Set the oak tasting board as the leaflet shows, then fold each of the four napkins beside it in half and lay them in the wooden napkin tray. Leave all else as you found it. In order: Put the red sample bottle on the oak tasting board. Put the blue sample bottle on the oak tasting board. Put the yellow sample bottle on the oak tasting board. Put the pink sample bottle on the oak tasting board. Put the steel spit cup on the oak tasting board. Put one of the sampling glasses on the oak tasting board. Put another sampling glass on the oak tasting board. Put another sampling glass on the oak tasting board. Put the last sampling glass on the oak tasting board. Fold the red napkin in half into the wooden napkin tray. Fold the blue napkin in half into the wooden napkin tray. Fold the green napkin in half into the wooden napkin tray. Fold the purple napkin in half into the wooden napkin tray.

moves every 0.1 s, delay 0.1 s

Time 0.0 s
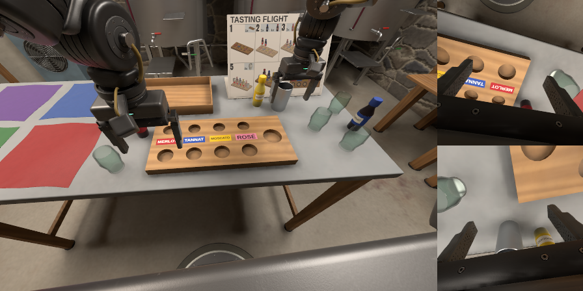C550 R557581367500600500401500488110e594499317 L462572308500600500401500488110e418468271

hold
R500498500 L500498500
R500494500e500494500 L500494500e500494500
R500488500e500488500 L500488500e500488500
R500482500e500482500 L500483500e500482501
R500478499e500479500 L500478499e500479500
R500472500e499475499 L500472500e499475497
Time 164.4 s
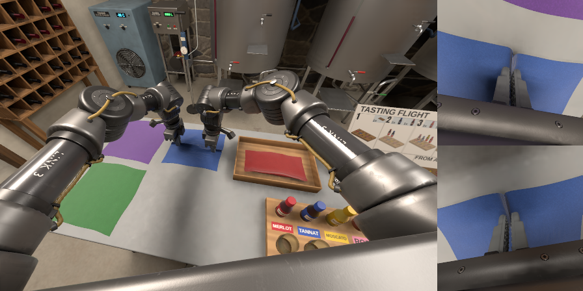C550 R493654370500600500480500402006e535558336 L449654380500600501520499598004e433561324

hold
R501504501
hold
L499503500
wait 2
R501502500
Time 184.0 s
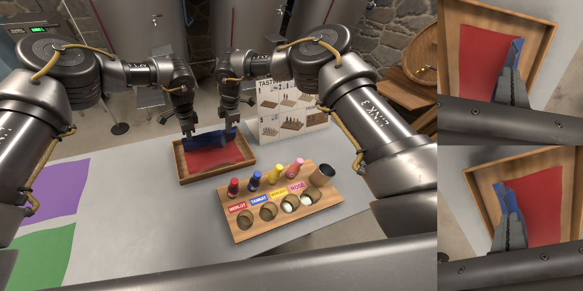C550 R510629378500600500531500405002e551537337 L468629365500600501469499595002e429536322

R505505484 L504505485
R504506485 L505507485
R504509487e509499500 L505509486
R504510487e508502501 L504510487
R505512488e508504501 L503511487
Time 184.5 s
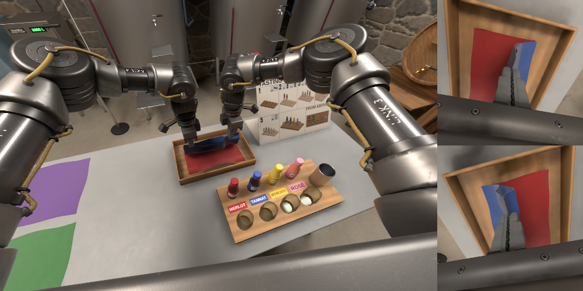C550 R512631371500600500531500405002e558537338 L470631358500600500469500595002e426538322

R504512488 L504512488
R504513488 L504514488
R503511489 L504512489
R503511490 L503511490
R503512490 L503512489
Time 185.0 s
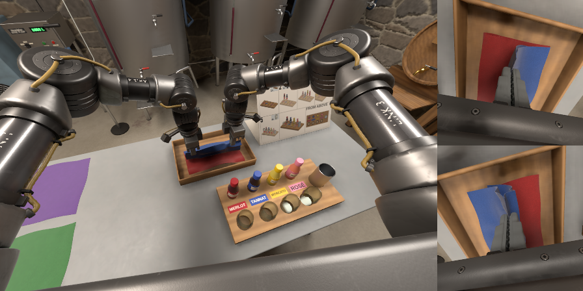C550 R514637365500600500531500405002e562539339 L472637352500600500469500595002e425542323

R503512489 L503512490
R503512490 L503511490
R503511491 L503511492
R503511491 L503511491
R503511491 L502511491
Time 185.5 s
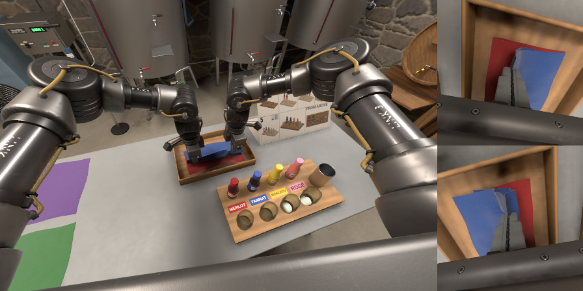C550 R515643361500600500531500405002e564543339 L474643347500600500469500595002e425546323

R503511492 L502510491
R502509493 L502510492
R501507494 L502508494
R501505495 L501505496
R501504497 L501503497
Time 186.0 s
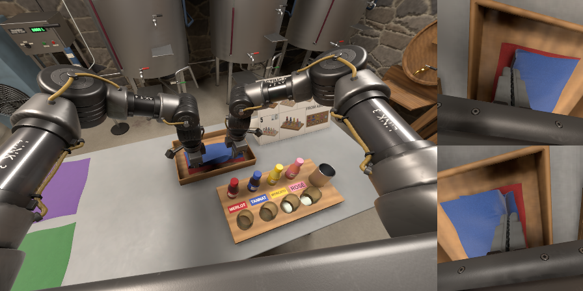C550 R516648357500600500531500405002e566546339 L475648343500600500469500595002e425550323

hold
hold
hold
R500499499500500500520 L500500500500500500520
hold
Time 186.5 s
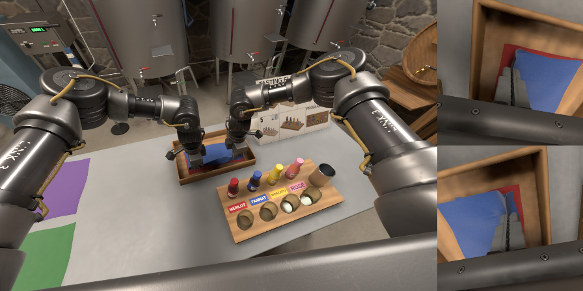C550 R517649356500600500531500405002e566547339 L475649343500600500469500595002e425550323

hold
hold
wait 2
L500500499
R501500499 L500499498
R501500498 L501499498
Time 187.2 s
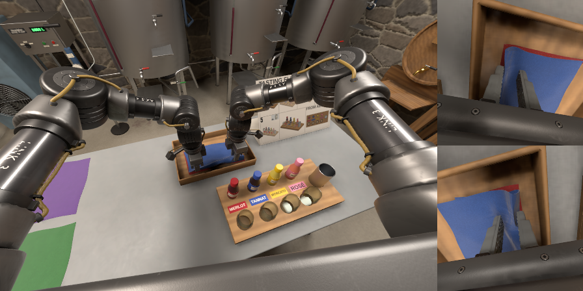C550 R517649356500600500531500405022e566547339 L475649343500600500469500595022e425550323

R501499497 L501499498
L501499498
R501498498 L500499498
R501498498 L500498498
R501495498 L500495498
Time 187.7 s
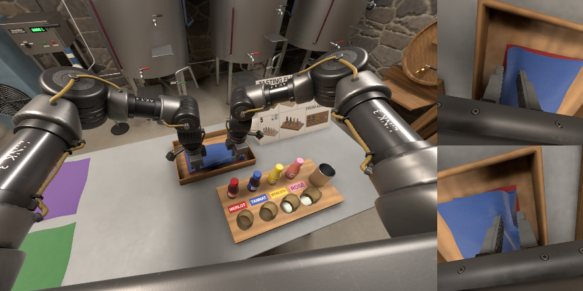C550 R517648355500600500531500405022e567547339 L475649342500600500469500595022e425550323

R500492498 L501491498
R500488498 L501487498
R500485498 L500485499e499487499
R501483499e500484499 L500483499e499485498
R500481500500500500528e500483498 L500482500499500500528e499483499
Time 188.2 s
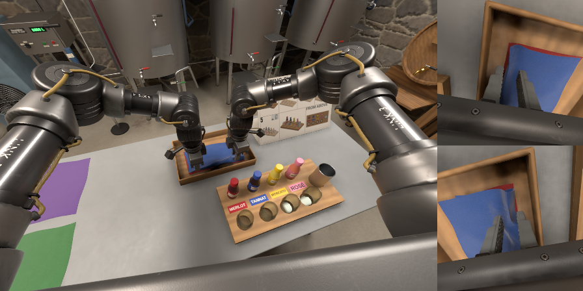C550 R517644354500600500531500405022e568544339 L476644341500600500469500595022e425546323

R499477502e500483498 L500477502e498484499
R498473504 L498474504e498483498
R498469506 L498470506e496479497
R498469507 L498469507
R498475506 L498474506
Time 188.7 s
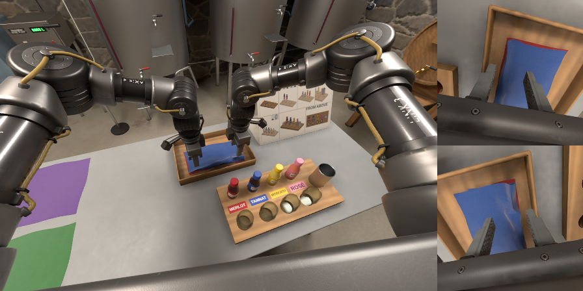C550 R517631356500600500531500405050e569533337 L475631343500600500469500595050e423536322

R498482504 L499482504
R499491502 L499491502
hold
hold
hold
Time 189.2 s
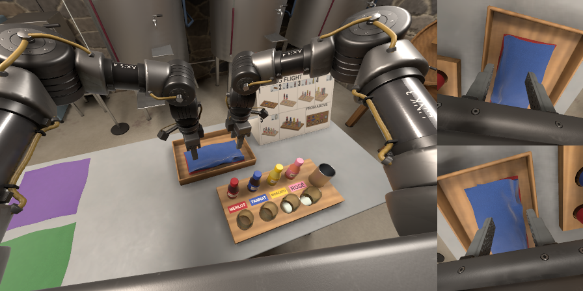C550 R516625357500600500531500405050e569530337 L475625344500600500469500595050e423533321

R500500500
R500501500 L500502499
R501503499 L501504499
R503507498500500500478 L502507498500501500478
R505511497 L503511498
R506515496500501500500 L504516496
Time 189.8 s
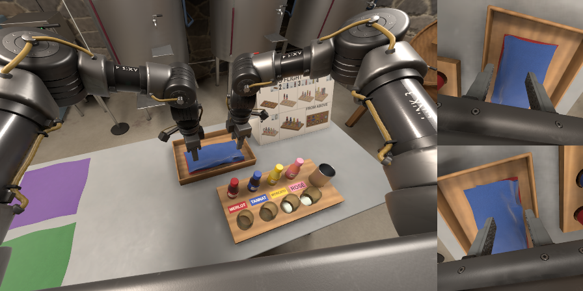C550 R517627357500600500531500405039e569531337 L475627344500600500470500595050e423534321

R507518495 L504520495
R507520495 L504521495
R506519495 L504520496
R504517497 L503519497501501500500
R503516498 L502518498
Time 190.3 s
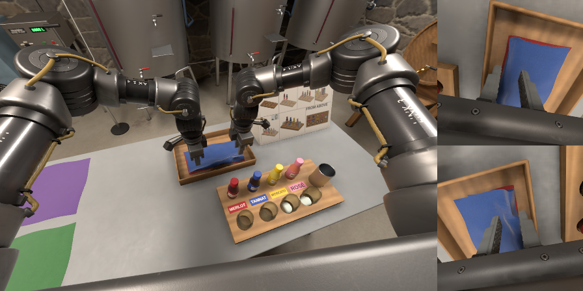C550 R520636355500600500530500405028e572538338 L477637342500600500470500595028e425542323

R502515499 L501516499
R501513499 L500514500
R500512500 L500513500
R499512500 L500514499e502506501
R499512500 L500514500
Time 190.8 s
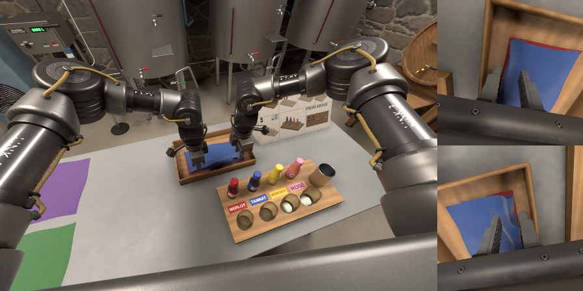C550 R521643355500600500530500405028e571543339 L477645341500600500471500596028e426547323

R500513499500501500500 L500514500
R500512500 L500514499
R500511500 L500512500
R500508500 L500509500
R500506499 L500506500
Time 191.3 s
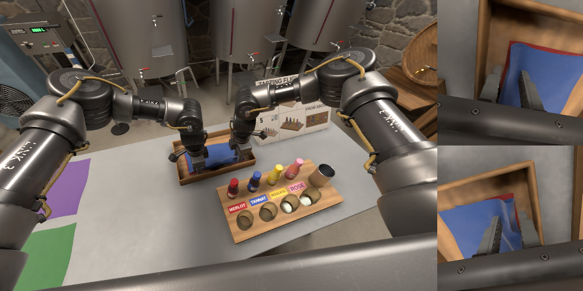C550 R520649354500600500529500404028e571547339 L477651341500600500471500596028e427551323

R500502500
R500501500 L500501500
hold
hold
hold
R500500500500500500493 L499499500500500500493
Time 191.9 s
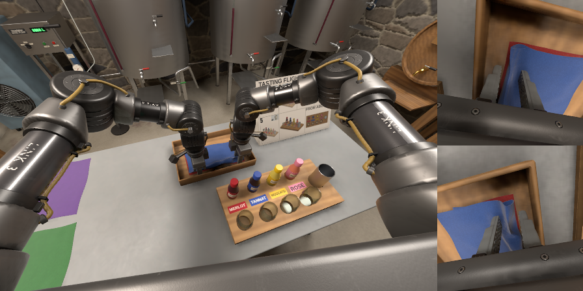C550 R521650355500600500529500404028e570548339 L478652341500600500471500596028e428552323

R500500500500500500486 L499499501500500500486
hold
R500500499500500500493 L500500502500500500494
R500500499500500500493
R500499500500500500495 L499500501500500500495
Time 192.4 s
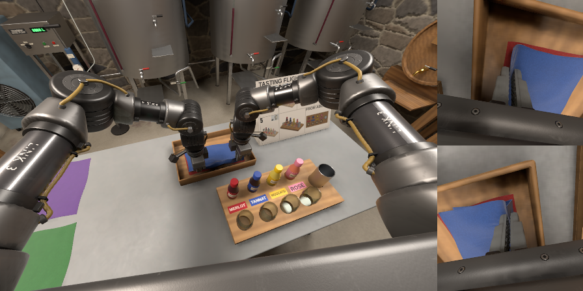C550 R521650354500600500529500404004e570548339 L477652342500600500471500596006e428552323

L499500501
L499500502
hold
hold
hold
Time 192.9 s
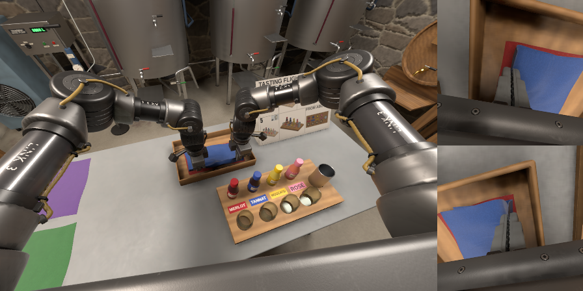C550 R520650355500600500529500404002e570548339 L477652343500600500471500596002e428552323

hold
R500499500 L500498500
R499498501 L499495501
R498494503 L498491502
R498491505500499500500e496489500 L498489503500499500500
R497487506e494487499 L498486503
R496485507e495487499 L497483504
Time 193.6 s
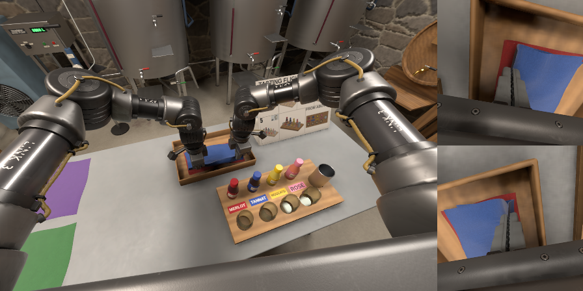C550 R520648356500600500529500404002e570547339 L476650343500600500471500596002e427550323

R495484507e496490499 L496481505
R495481509500499500500e495487499 L496478507
R496483509e494489499 L496481508499499500500
R496482511e494490499 L496480510
R495481513 L495480512
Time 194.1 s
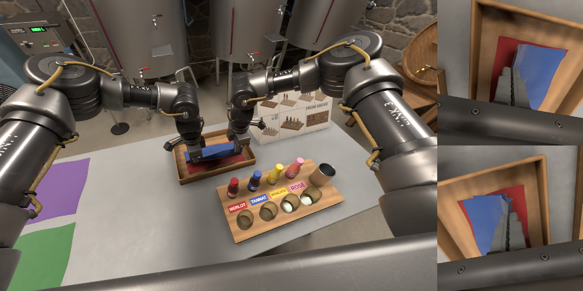C550 R518638360500600500531500405002e567538339 L475638347500600500469500595002e425542323

R494481515 L495480514
R494481516 L494480516
R494480517 L494480517
R494479518 L494480517
R494480518 L495480518
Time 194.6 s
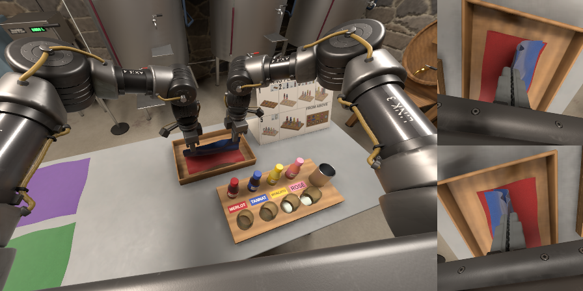C550 R515629368500600500531500405002e562533338 L472629354500600499469501595002e425536322

R495481518 L494480518e506485498
R495482518 L494482518
R494484518 L494485518501500500500
R494488518 L495488518
R494492518 L494492519
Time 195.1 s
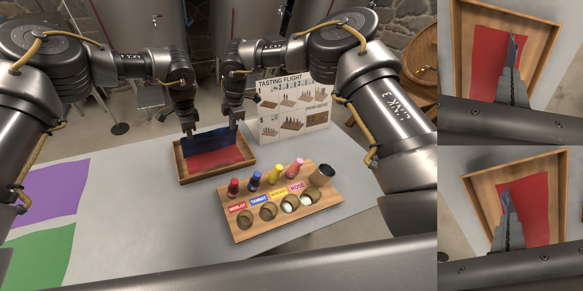C550 R513621376500600500531500405002e556531337 L469621362500600500469500595002e428531321

R494496518 L494495519
R494498518 L494498518
R494500518 L494499518
R495500516 L495500515
R496500513 L496500513
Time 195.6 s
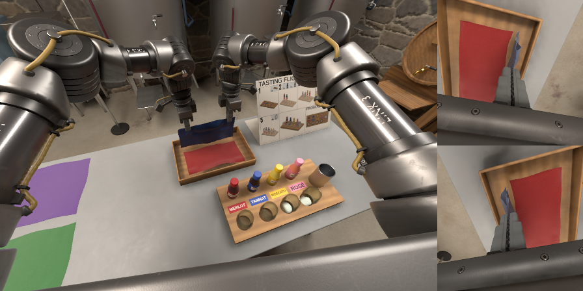C550 R510619385500600500531500405002e546533336 L466619371500600500469500595002e432532322

R497499509 L498500509
R498500506 L498500506
hold
hold
hold
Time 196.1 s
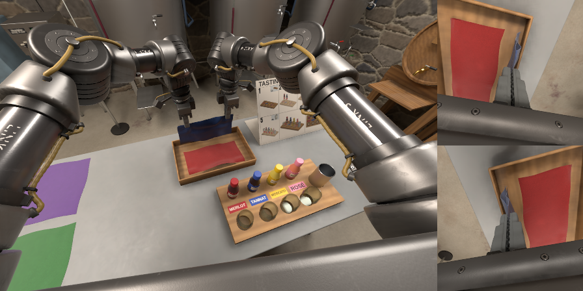C550 R508619389500600500531500405002e539536335 L465619375500600500469500595002e436533322

hold
hold
hold
hold
hold
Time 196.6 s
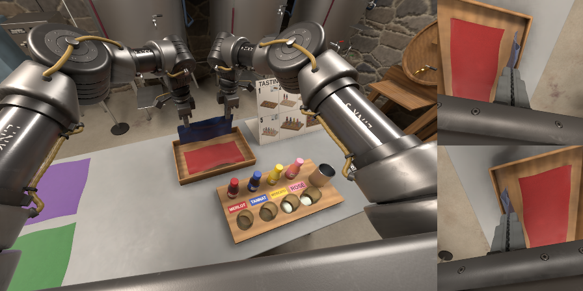C550 R508619389500600500531500405002e539536335 L465619375500600500469500595002e436533322

hold
hold
hold
hold
hold
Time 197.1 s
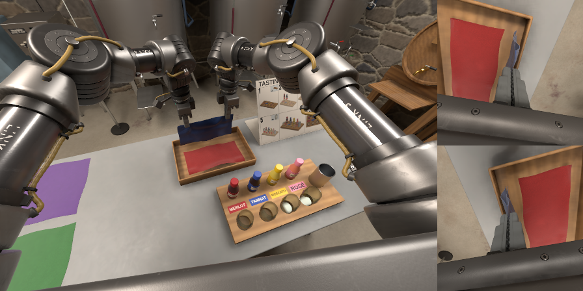C550 R508619389500600500531500405002e539536335 L465619375500600500469500595002e436533322

hold
R500501499 L501501500
R501502499 L501502499
R502505499 L502505499
R502507499 L502507498
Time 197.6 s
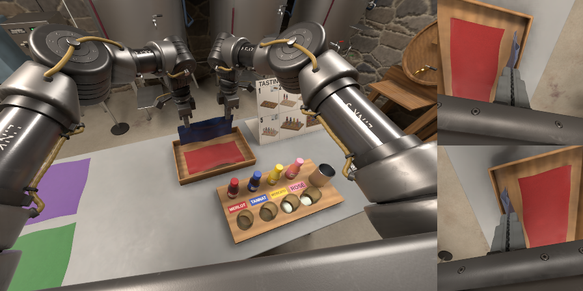C550 R509620389500600500531500405002e540536335 L465620375500600500469500595002e436534322

R503510498 L503510498
R503511497 L503511496
R504511495 L504512494
R504510493 L504510493
R504509490 L504509491
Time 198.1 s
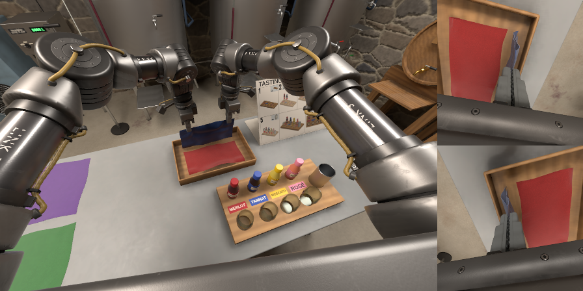C550 R510624387500600500531500405002e542538336 L467624373500600500469500595002e436536322

R504508488 L504508489
R504507487 L504508487
R504506486 L504506486
R504505485 L505505485
R505504485 L506504484
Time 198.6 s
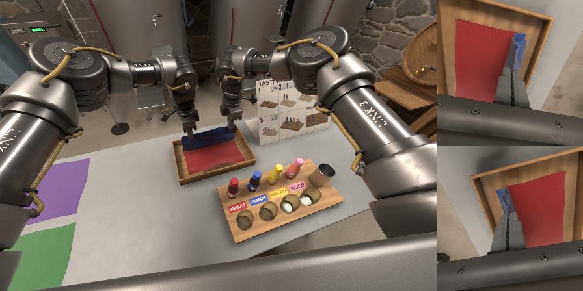C550 R512628382500600500531500405002e550538337 L469628368500600500469500595002e432538323

R505503484 L505504484
R506504484 L505503484e494496499
R505505484 L505505484499500500500e495497499
R504507485e511498500 L504506485e497501500
R504509486e510499500 L504509486
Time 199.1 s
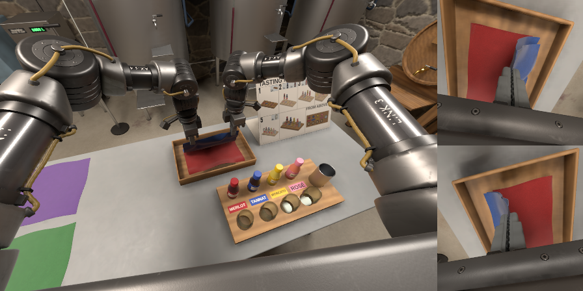C550 R514630374500600500531500405002e559537338 L471630360500600500469500595002e429537322

R505510487e508504501 L504511487
R504511488e509506501 L504512488
R504512488 L504512488
R504513488 L504512488
R504512488 L503512488
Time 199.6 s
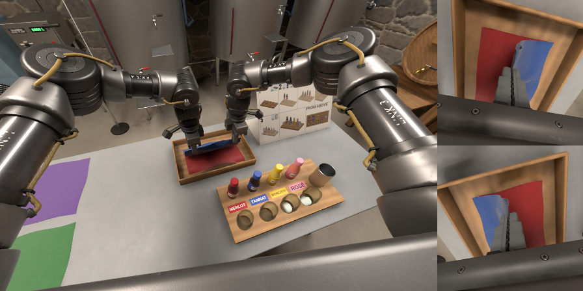C550 R516636368500600500531500405002e563538338 L473635354500600500469500595002e427540323

R503512489 L503512489
R503512490 L503512490
R503512490 L504512490
R503511490 L504511490
R503511490 L503511490
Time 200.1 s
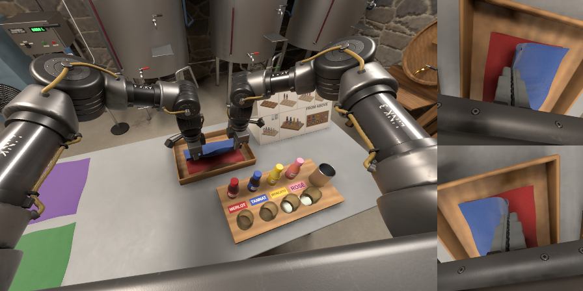C550 R518642362500600500531500405002e567543339 L475642348500600500469500595002e427545323

R503511490 L503511490
R503511491 L502511491
R503511491 L503511491
R503509492 L502510492
R503507494 L502508493
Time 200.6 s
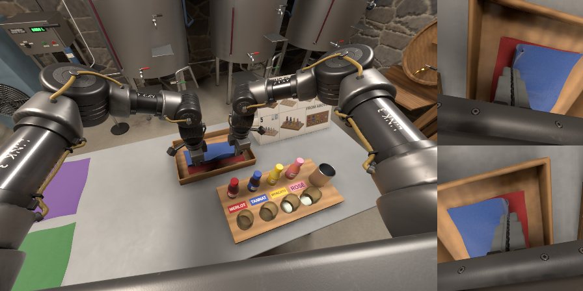C550 R520647358500600500531500405002e569546339 L477647344500600500469500595002e427549323

R502505495 L501505496
R501504497 L501503497
hold
R500500500
hold
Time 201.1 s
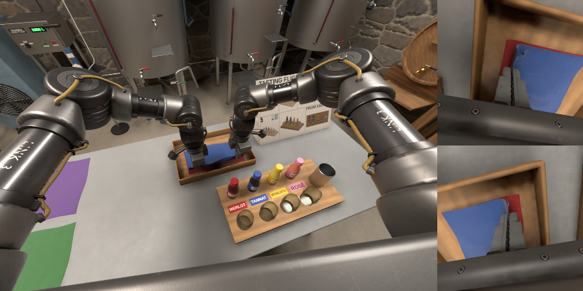C550 R520649357500600500531500405002e569547339 L477649343500600500469500595002e427550323

hold
R500500500500500500516 L500500500500500500516
R500500499 L500500499
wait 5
R500499499 L500499498
R501499498 L501499497
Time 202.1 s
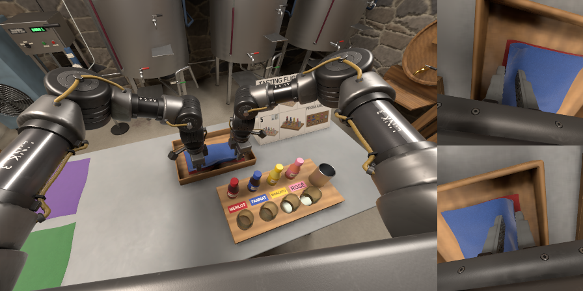C550 R520649356500600500531500405018e570547339 L477649342500600500469500595018e427550323

R501499497 L501499497
R501499496 L501500497
R501499496 L501499497
R501498496 L501498496
R501497496 L501497496
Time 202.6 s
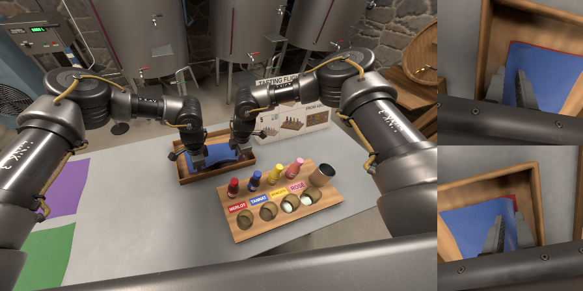C550 R521649355500600500531500405018e570547339 L477649341500600500469500595018e427550323

R501495495 L502495495
R502494493 L502493494
R502492493 L502491494
R502489495 L501489495
R501485498 L501485497
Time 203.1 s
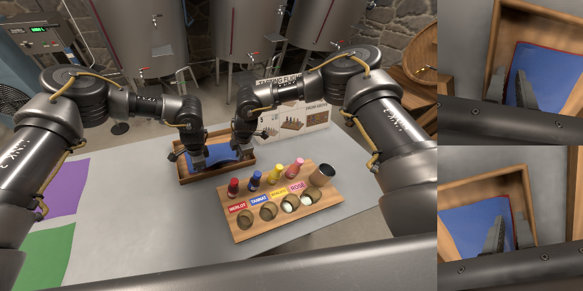C550 R521646352500600500531500405018e573545339 L478645338500600500469500595018e426548323

R500482499 L500482499e500484499
R499478501500500500532 L500479501500500500532
R498475504 L499475504
R497471508e496477497 L498471508
R496469511 L496468512
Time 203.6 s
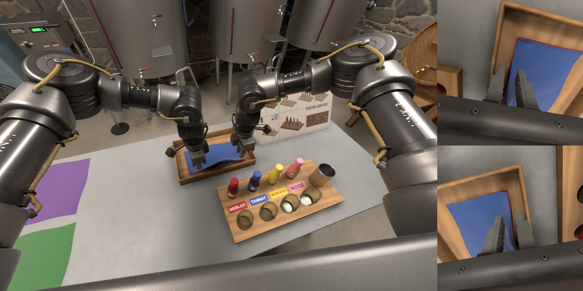C550 R521637353500600500531500405026e574539338 L478637339500600500469500595023e426542323

R496470512 L496471512
R497477509 L496478509
R498487505 L498487505
hold
R500499501
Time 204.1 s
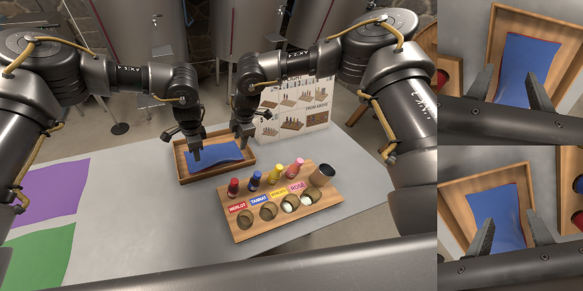C550 R520625357500600500531500405050e572530337 L477625343500600500469500595050e424533322

hold
hold
hold
B500500504
B500500511
B500500520
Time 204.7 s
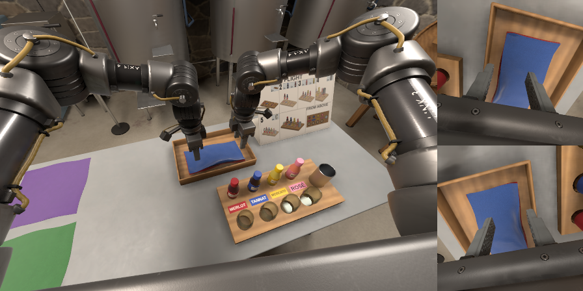C550 R520625357500600500531500405050e572530336 L477625343500600500469500595050e424533322

B500500528
R498500500 L498500500 B500500537
B500500544
R498500499 B500500551
L499500499 B500500557
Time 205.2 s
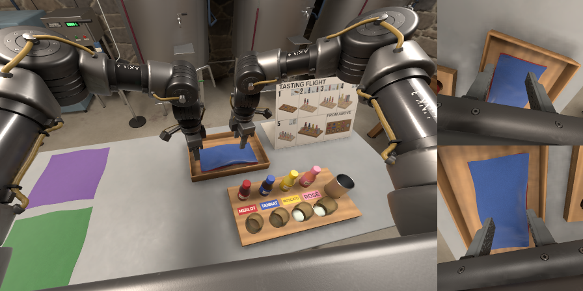C550 R520625357500600500531500405050e574530335 L477625343500600500469500595050e426533323

B500500564
R499499500 B500500570
B500500574
L499499500 B500500579
B500500582
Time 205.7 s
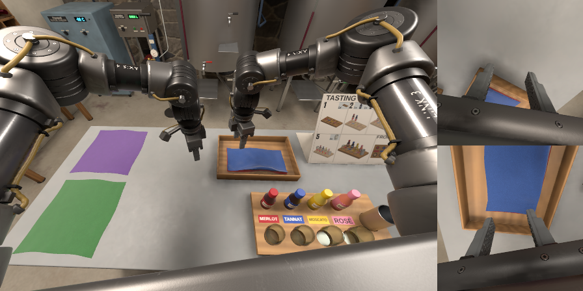C550 R519625357500600500531500405050e575530334 L476625343500600500469500595050e427533323

B500500585
L499500499 B500500586
B500500588
B500500590
R499500499 B500500588
